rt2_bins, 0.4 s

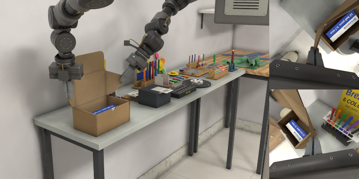R 539 -54 159, 51 43 -74, 65 -76 0, 2. L 625 227 162, 5 -15 -99, -96 -29 -1, 2. Base. Camera -23 1189 537, 36 -88 -30, -93 -38 0

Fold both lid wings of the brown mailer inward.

0 117 150 128 128 127 43 248 109 117 128 127 128 214 248 128 128 128
